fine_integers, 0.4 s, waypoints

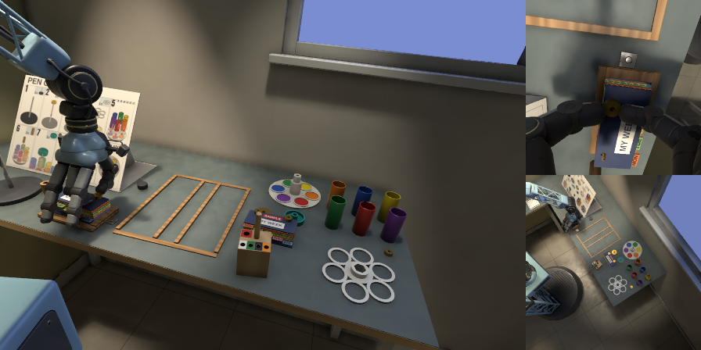R 626 156 853, -7 1 -100, -99 15 7, 15, tips 0 -22 157, 30 110 168, 0 17 160, -30 110 168. Camera 55 -239 1268, 88 -4 -48, 1 -100 9
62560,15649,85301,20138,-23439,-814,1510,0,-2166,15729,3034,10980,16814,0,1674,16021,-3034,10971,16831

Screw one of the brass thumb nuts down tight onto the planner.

62407,15431,85275,20410,-23125,-972,1239,0,-2040,15721,3034,10995,16824,0,1597,16035,-3034,11008,16793
